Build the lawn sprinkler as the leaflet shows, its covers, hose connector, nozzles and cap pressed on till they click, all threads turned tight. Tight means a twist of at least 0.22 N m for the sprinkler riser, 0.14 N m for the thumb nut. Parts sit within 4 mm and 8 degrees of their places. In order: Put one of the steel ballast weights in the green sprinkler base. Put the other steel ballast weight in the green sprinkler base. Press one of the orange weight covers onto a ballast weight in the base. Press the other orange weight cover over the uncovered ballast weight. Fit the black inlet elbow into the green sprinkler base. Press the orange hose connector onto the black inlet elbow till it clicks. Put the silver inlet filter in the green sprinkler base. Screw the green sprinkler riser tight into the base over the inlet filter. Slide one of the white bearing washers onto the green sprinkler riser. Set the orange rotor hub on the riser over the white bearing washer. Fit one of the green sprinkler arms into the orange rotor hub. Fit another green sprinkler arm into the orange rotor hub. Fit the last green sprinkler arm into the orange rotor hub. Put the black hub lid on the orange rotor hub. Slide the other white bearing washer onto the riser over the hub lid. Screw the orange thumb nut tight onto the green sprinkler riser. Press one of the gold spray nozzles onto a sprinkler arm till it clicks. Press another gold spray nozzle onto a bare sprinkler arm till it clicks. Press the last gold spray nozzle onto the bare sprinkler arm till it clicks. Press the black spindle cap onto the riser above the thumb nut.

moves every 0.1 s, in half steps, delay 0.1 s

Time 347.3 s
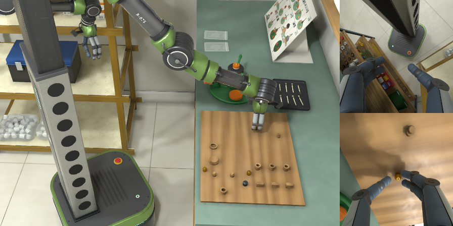C544 R583810556499600494485494401021t500480646i512518647m488518647e503714548 L409790649509592461437536569049t500534646i512468646m488467647e337708629

Rt500506500i500495500
R498500499t500506500i500495500m500494500
Rt500506500i500495500m500494500
Rt500506500i500495500m500494500
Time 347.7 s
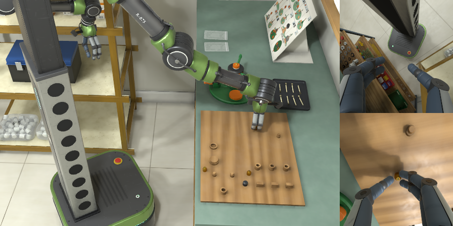C544 R582810556499600494485494401010t500486646i512514647m488513647e503714548 L409790649509592461437536569049t500534646i512468646m488467647e337708629

Rt500506500i500495500m500494500
Rt500501500i500499500m500494500
R498498501t500503499i500497499m500498499
Rt500507497i500495498m500497498
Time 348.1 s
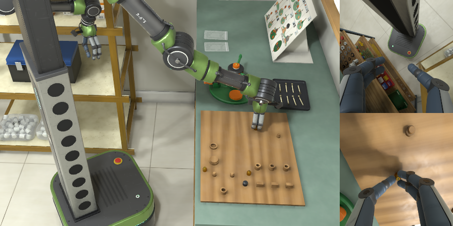C544 R583810556499600494485494401003t500490646i512511647m488508648e504714548 L409790649509592461437536569049t500534646i512468646m488467647e337708629

hold
Rt500507497i500493497m500496498
hold
Rt500505498
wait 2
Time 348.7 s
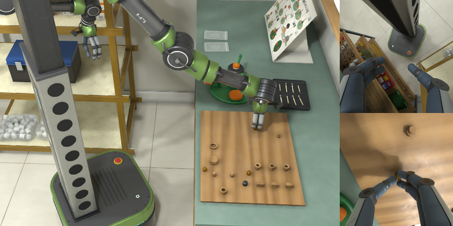C544 R583810556499600494485494401000t500492645i512511647m488507646e504714548 L409790649509592461437536569049t500534646i512468646m488467647e337708629

R498486499
R498472501
R498450508500502500500
R494432521500504500500
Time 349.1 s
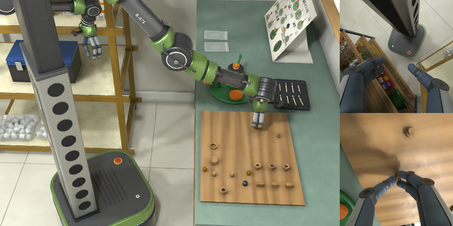C544 R583807556499600495485494401000t500492645i512511647m488507646e503715548 L409790649509592461437536569049t500534646i512468646m488467647e337708629

R494418554498510499500
R489414588498514499500
R488416615496518499500
R487418625496520499500
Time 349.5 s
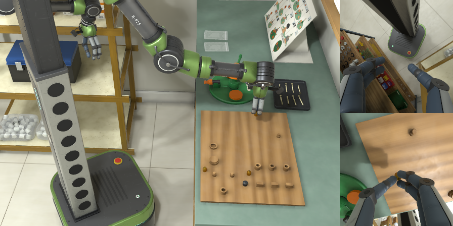C544 R582795565499600494480494402000t500492645i512511647m488507646e495720552 L409790648509592461437536569049t500534646i512468646m488467647e337708629

R488418629496520501500
R488420627498522501500
R488418627498522501500
R488420627498522499500
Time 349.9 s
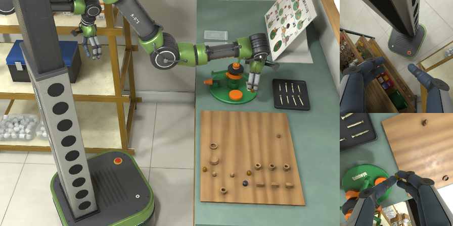C544 R580782586498600491468491406000t500492645i512510647m488507646e491722559 L409790649509592461437536569049t500534646i512468646m488467647e337708629

R488418627498520499500
R488418629498520499500
R488418627498520499500
R487420627498520501500
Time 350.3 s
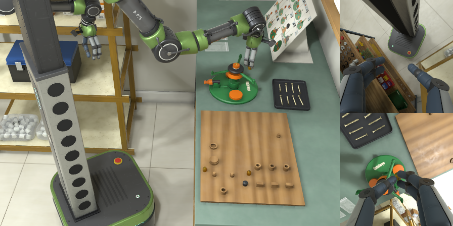C544 R579769607497599490457490410000t500492645i512510647m488507646e491720568 L409790649509592461437536569049t500534646i512468646m488467647e337708629

R487420627498522501500
R487420627498522501500
R488420627498522501500
R490420624498520501500
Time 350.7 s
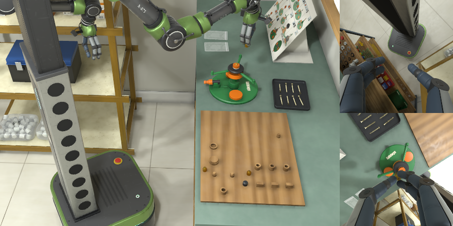C544 R577756628495599489447488416000t500492645i512510647m488507646e495716578 L409790649509592461437536569049t500534646i512468646m488467647e337708629

R489428611498518499500
R490440591498514499500
R493462556
R495480526500504500500
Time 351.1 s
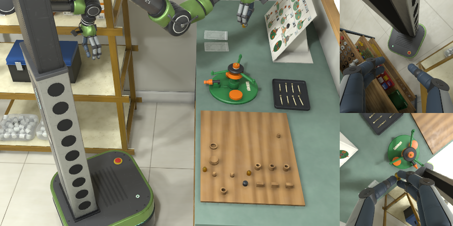C544 R575744646494599488439486422000t500492645i512510647m488507646e499708590 L409790649509592461437536569049t500534646i512468646m488467647e337708629

hold
R498496499
hold
hold
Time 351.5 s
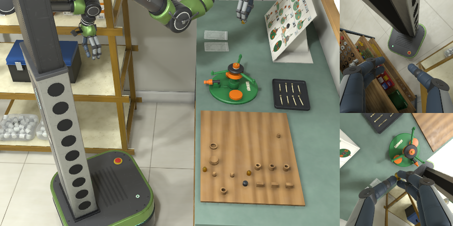C544 R575743648493599488438486423000t500492645i512510647m488507646e500706592 L409790649509592461437536569049t500534646i512468646m488467647e337708629

hold
hold
R499500496
R499500496
hold
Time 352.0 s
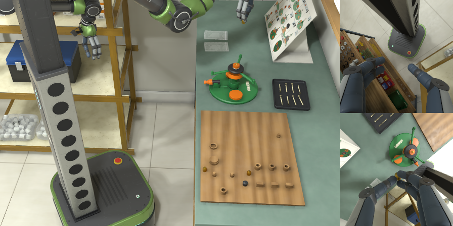C544 R575743649493599488438486423000t500492645i512510647m488507646e500706592 L409790649509592461437536569049t500534646i512468646m488467647e337708629

hold
hold
R498506499i500492497m500497499e501504502 L498508499e502508501
R498518499e501518502 L498520499e502520501
R499534498e501534502 L499536498e502538501
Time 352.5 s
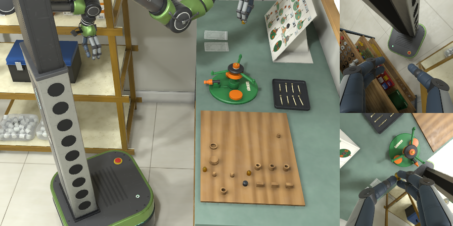C544 R575743648493599488438487423000t500492645i512510647m488507646e500706592 L409790649509592461437536569049t500534646i512468646m488467647e337708629

R499550498e500548500 L499552498e502550501
R499562498e500554500 L499562498e502556501
R499564498e500554500 L498564499e504558501
R499560498e500554500 L498560499e502556501
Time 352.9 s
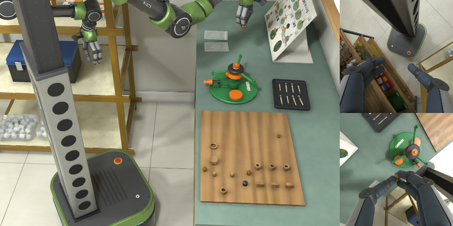C544 R575751648493599488438486423000t500492645i512510647m488507647e500713592 L409798649509592461437536569049t500534646i512468646m488467647e337715629

R498554499e499552502 L498554499e502556501
R498552499e501552502 L499552498e500554500
R498550499e501552502 L499552498e500554500
R499548498e501552502 L501550498e500554500
